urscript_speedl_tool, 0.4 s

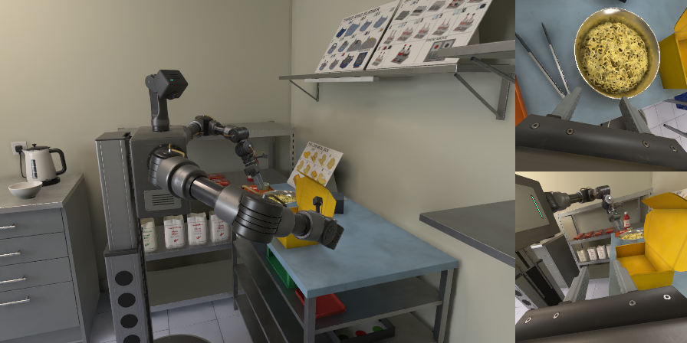R 116 456 1129, -42 11 90, 90 -1 43, 44. L 9 513 1705, 39 90 -17, -18 -11 -98, 70. Base. Camera 1479, 0 25 97, 100 1 0

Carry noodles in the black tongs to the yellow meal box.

speedl(in_tool([0.000, 0.000, 0.000, 0.00, 0.00, 0.00]), a=5) # right
rq_move(153) # right
speedl(in_tool([0.064, -0.191, 0.032, 0.35, -0.32, -1.17]), a=5) # left
rq_move(94) # left
set_base([0.000, 0.000, 0.000])
